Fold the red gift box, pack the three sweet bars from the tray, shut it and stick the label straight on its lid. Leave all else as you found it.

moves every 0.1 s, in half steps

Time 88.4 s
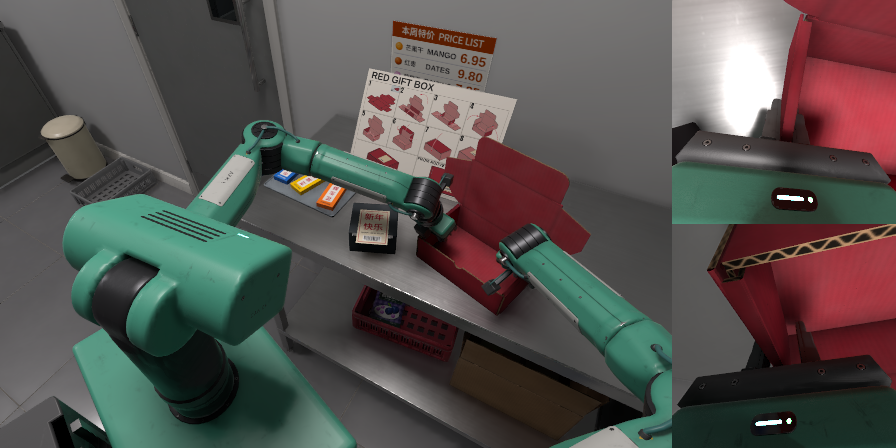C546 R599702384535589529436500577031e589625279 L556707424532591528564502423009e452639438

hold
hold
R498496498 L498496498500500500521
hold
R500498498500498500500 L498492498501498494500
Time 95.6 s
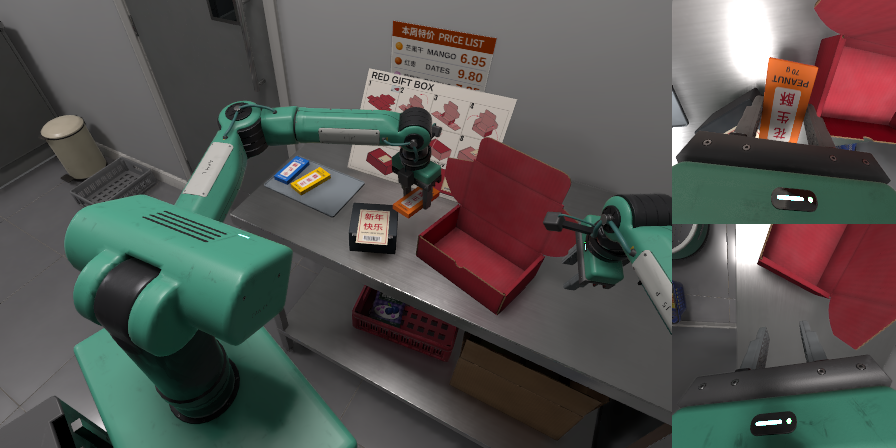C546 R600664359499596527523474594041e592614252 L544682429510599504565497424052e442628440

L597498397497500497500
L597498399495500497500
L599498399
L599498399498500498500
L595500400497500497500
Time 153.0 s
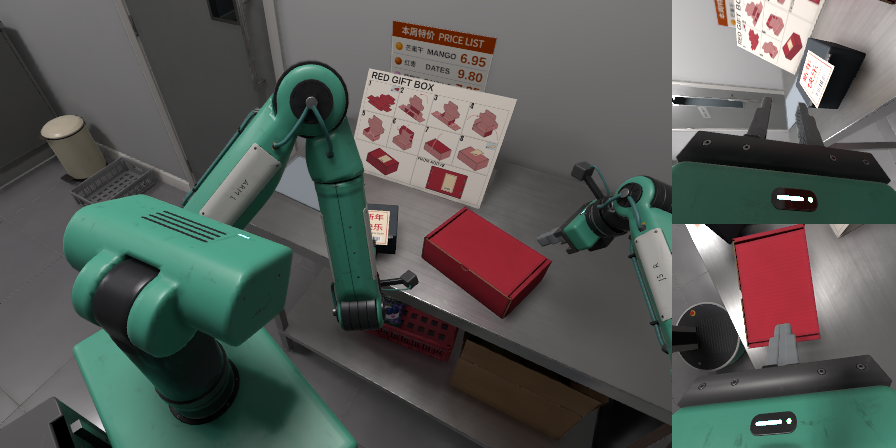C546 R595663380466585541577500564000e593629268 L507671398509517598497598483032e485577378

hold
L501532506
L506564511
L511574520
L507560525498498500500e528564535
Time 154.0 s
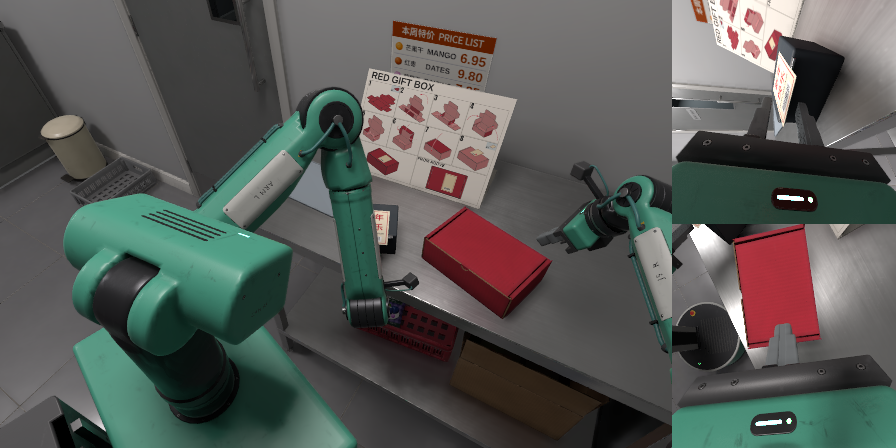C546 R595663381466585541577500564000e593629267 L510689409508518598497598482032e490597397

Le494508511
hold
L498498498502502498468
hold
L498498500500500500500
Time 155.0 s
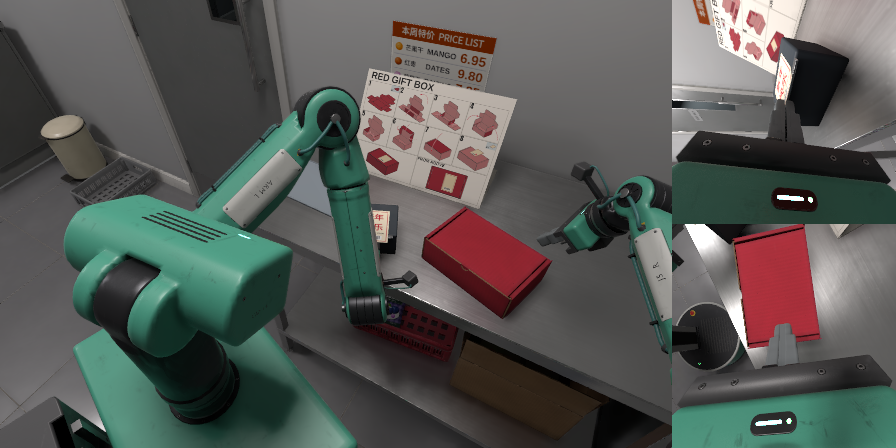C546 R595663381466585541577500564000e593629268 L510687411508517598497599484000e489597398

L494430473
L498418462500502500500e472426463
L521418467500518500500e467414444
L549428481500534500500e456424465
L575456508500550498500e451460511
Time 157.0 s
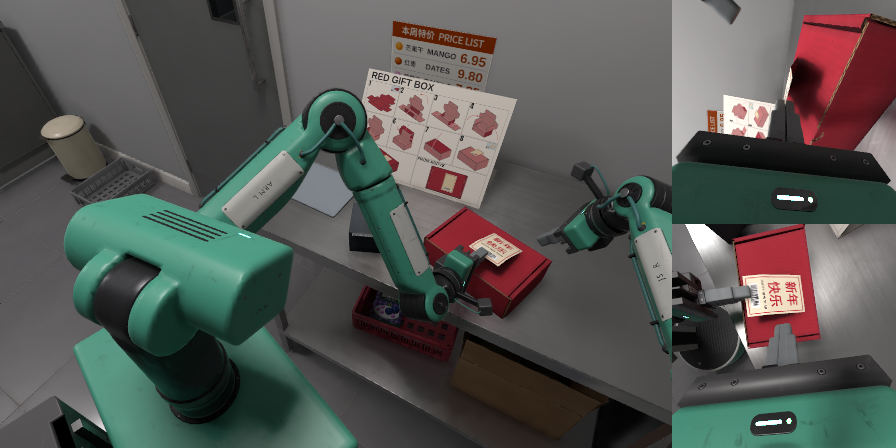C546 R595663380466585541577500564000e593629267 L572680390572517568486598489000e492597393

R481526543 L498504500
R464552588 L498512502
R455568606 L497516507
R463566594500502498500 L497512507
R473564555 L498506500
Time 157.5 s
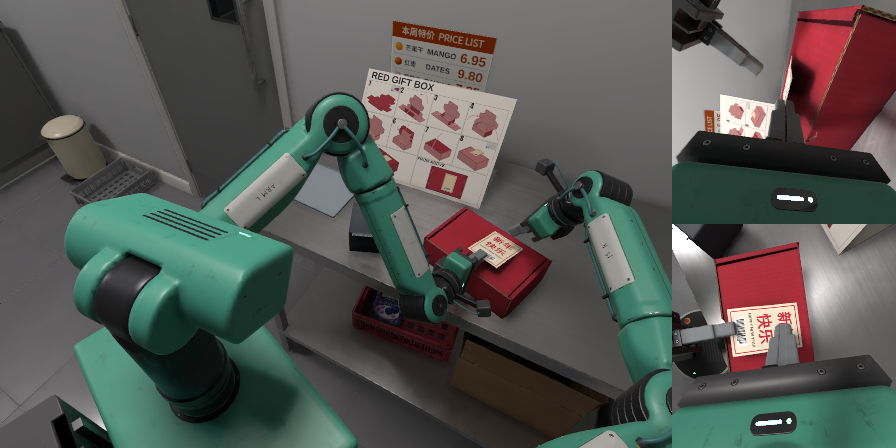C546 R589674397466585541577501564000e588635285 L572683390572518568486598489000e493599393

R484558522
R495546503
R498532500 L500498500
R498516500
hold
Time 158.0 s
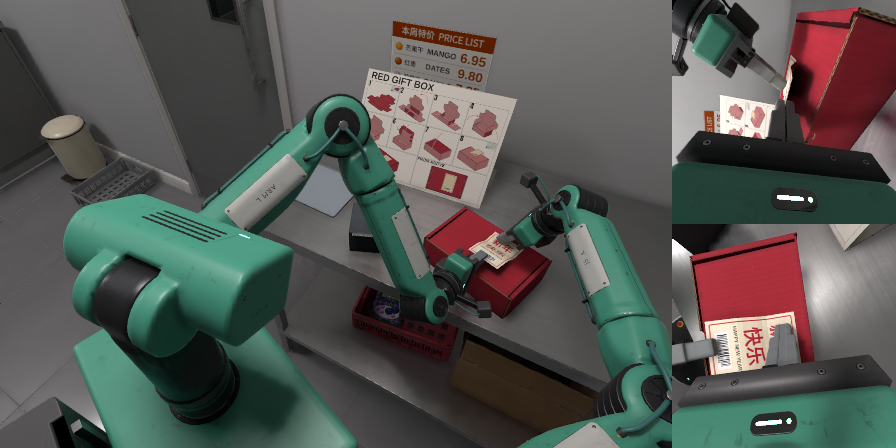C546 R587686403466585541577500563000e587641288 L572683390572517567486598489000e493599393

hold
R498506498 L498498500500500500514
R498508500
hold
L494500499
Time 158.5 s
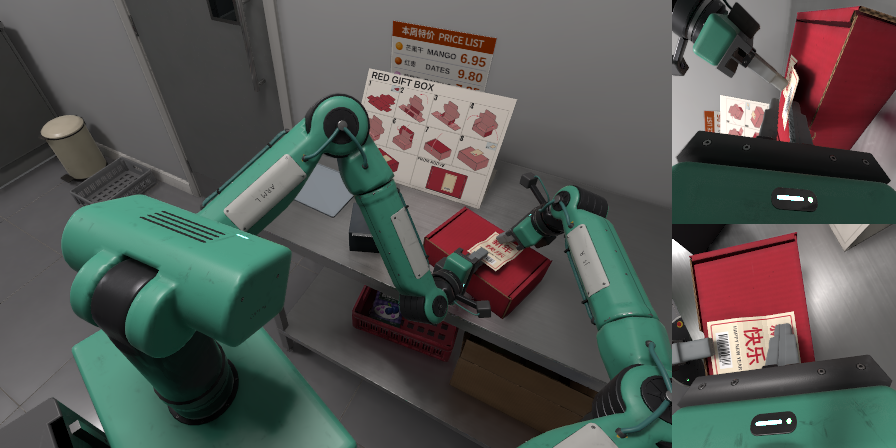C546 R587686403466585542577500563000e587641288 L572683390572517567486598489014e493599393

L477498489e497504507
L459496480
L448490476
R498506500 L441478482
R498496500 L436448506
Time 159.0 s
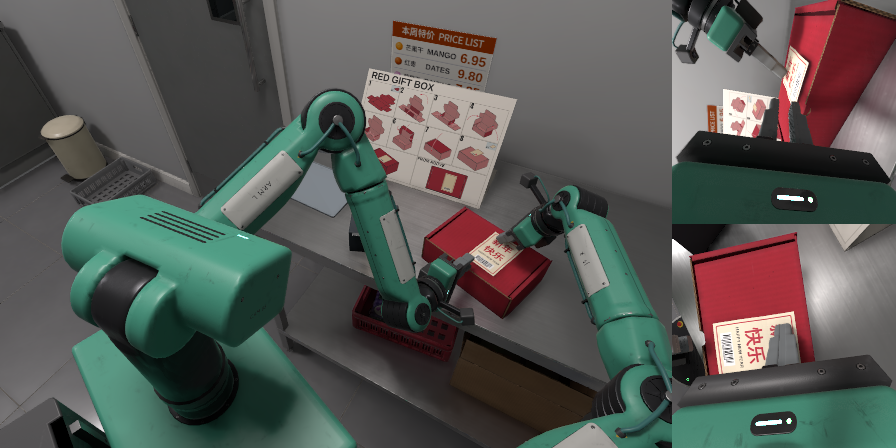C546 R587686403466585541577500563000e587641288 L562681386572518567486598489014e491596394

R493486495 L431418529500500498540
R466484477 L429402540500500498540
R441490455 L430404538500500500540
R457506462 L458440521502500500519
R484520485 L485478507
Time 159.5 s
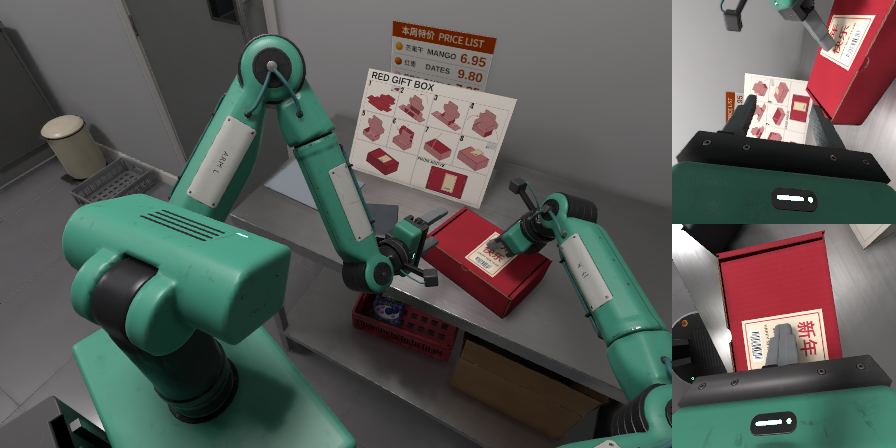C546 R579685397467585541577499563000e591639281 L546661394572518567486598489070e469577400

R500520500
R502506502
R500494500
R495484497
R470482476e506484482
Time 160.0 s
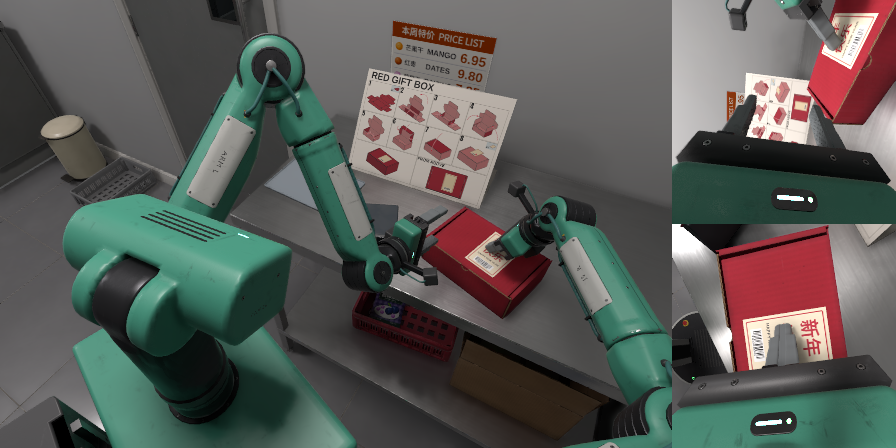C546 R578686396466585541577500563000e591640280 L546661394572517567487598489070e469577400

R445490455e512486463
R455506463e509496474
R483520485e503512493
R498516500e499512504 Le500508508
R500502502
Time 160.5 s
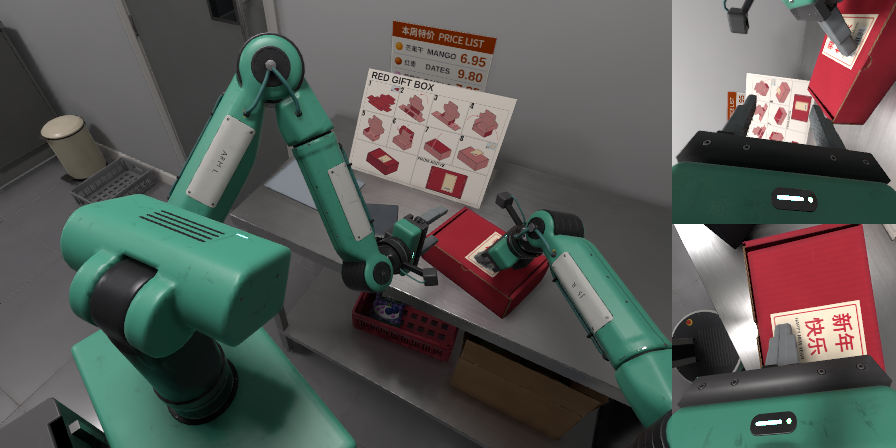C546 R571687390467585541577500563000e593638274 L545660394572517567487599489070e469577401

R498478500
R500452498
R505434485
R512430469
R524432448
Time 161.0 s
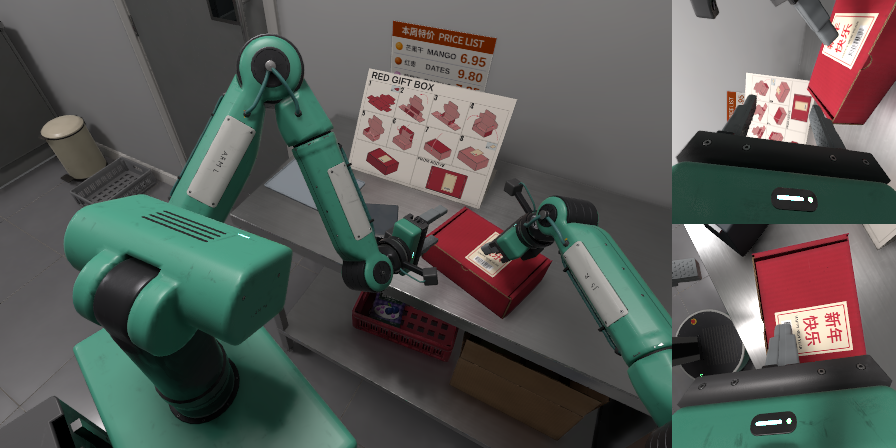C546 R572675387467585541577500563000e593633271 L545660394572517567487599489070e469578401

R534434429500500500540
R540436418500500500540
R539436416500498500540
R538436418500498500540e502476434
R535442425498500500530
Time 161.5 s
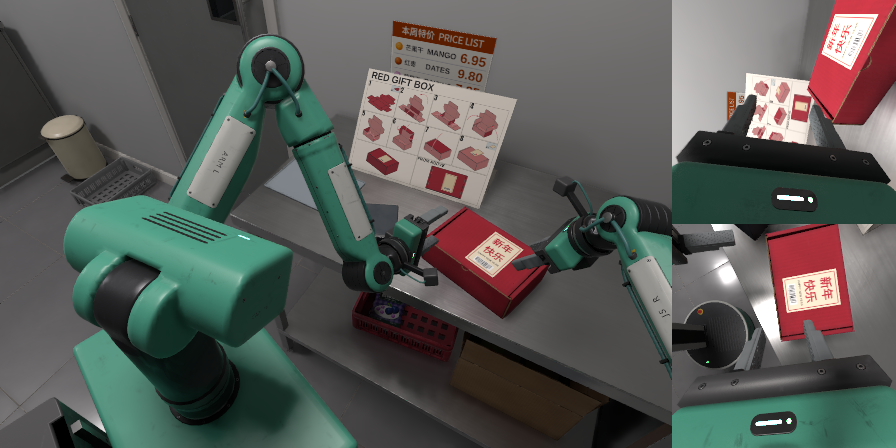C546 R582660368467585541577499564050e595627251 L546660394572517567487599489070e469578401

R520462453
hold
hold
hold
hold
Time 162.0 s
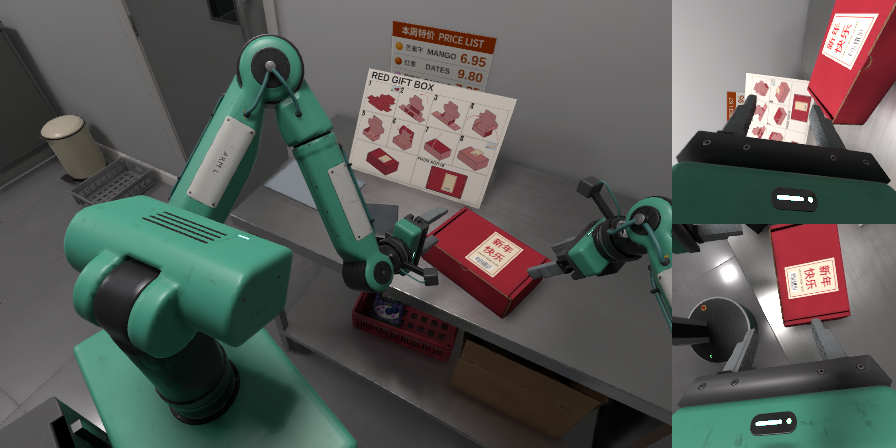C546 R586654360467585541577500563070e595625247 L546660394572517567487599489070e469578401

hold
hold
L498498498
hold
hold
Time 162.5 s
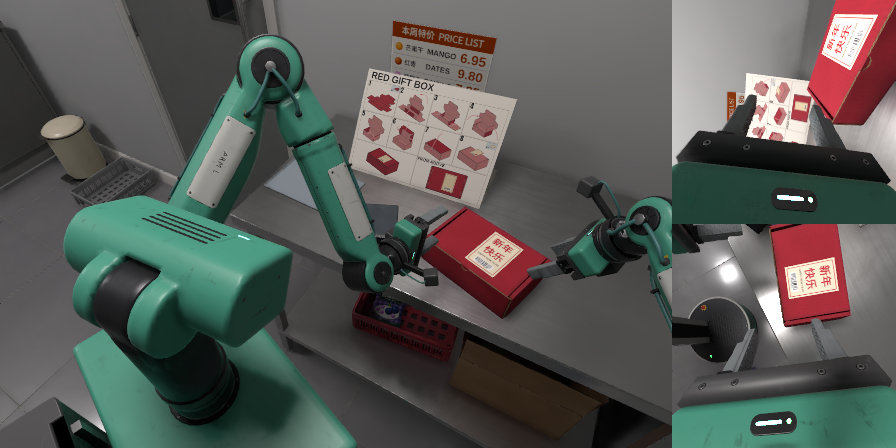C546 R586654360467585541577500563070e595625247 L546660394572517567487599489070e469578401

hold
hold
hold
hold
hold
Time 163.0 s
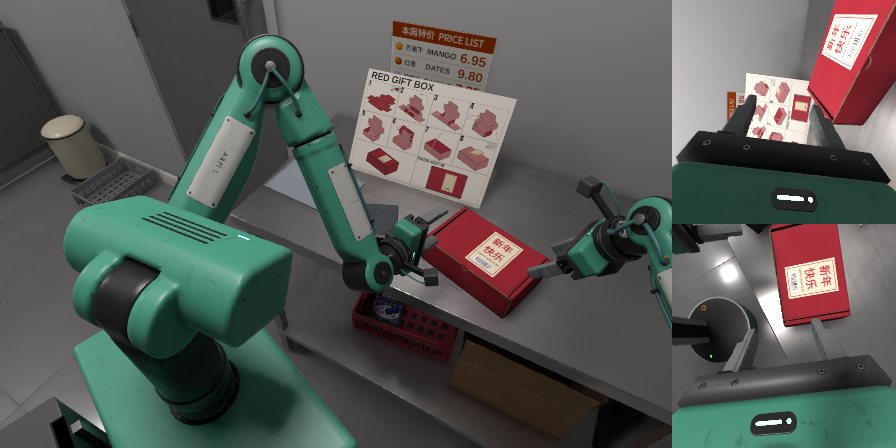C546 R586654360467585541577500563070e595625247 L546660394572517567487599489070e469578401

done
